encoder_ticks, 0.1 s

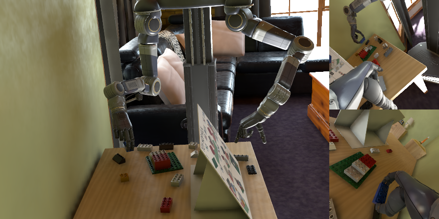R joints 44 7 -26 92 30 -72 -48, 464 -250 84, 0 0 -100, 88 47 0, 57, tips 14 12 124, 24 84 125, 6 85 125, -10 43 55, -22 42 50. L joints 73 61 -113 80 105 -59 -92, 379 251 64, 0 0 -100, 2 100 0, 71, tips 15 12 123, 15 -103 124, 6 -44 74, -10 -40 66, -21 -39 59. Torso joints 648. Base. Camera 2018 254 777, -93 -20 -32, -18 98 -8
2549,2128,1749,3094,2391,1226,1500,57,14,12,124,24,84,125,6,85,125,-10,43,55,-22,42,50,2878,2746,759,2955,3242,1371,996,71,15,12,123,15,-103,124,6,-44,74,-10,-40,66,-21,-39,59,648,0,0,2048

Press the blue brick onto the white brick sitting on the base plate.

2549,2128,1749,3094,2391,1226,1500,43,18,47,115,22,65,123,6,67,122,-10,42,56,-22,42,50,2878,2746,759,2955,3242,1371,996,71,15,13,123,15,-106,123,6,-44,75,-10,-40,66,-21,-39,58,648,0,0,2048
